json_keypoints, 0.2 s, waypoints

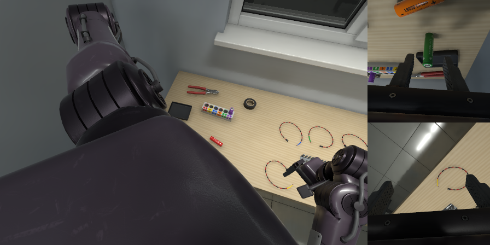R 442 30 245, 0 0 -100, 0 100 0, 110. L 215 496 77, 56 32 -77, -50 87 0, 44. Camera 83 66 814, 24 48 -84, 90 -44 0
{"right": {"points": [442.6, 30.7, 364.7, 442.4, -34.5, 244.8, 442.3, 95.5, 244.6]}, "left": {"points": [147.7, 457.1, 169.0, 198.7, 523.2, 77.1, 230.4, 468.2, 77.2]}}

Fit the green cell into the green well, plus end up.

{"right": {"points": [443.1, 31.0, 364.5, 443.0, -34.2, 244.5, 443.0, 95.8, 244.4]}, "left": {"points": [163.6, 465.3, 149.0, 217.7, 525.8, 57.1, 243.0, 482.1, 57.1]}}
